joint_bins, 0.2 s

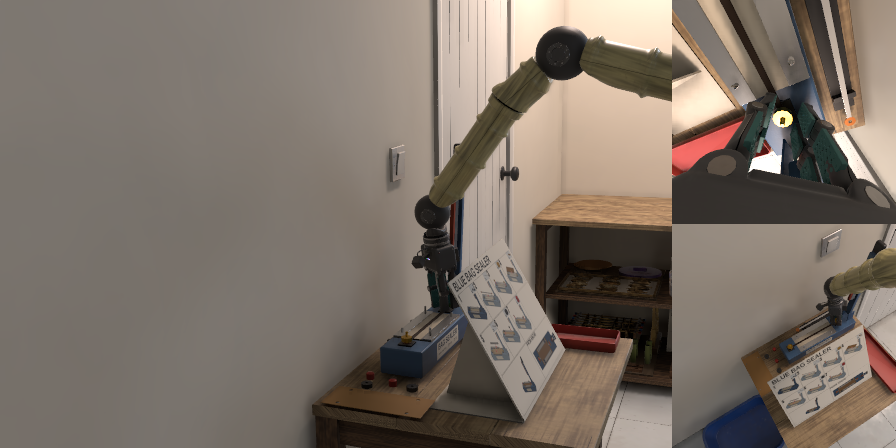R joints 117 38 -20 75 -5 -41 134, 628 -781 94, -14 -1 -99, 11 -99 -1, 31. Torso joints 757. Base. Camera 1432 1054 691, -27 -94 -19, -96 28 -3

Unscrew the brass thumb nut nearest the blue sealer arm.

125 126 124 124 145 121 165 37 128 128 128 128
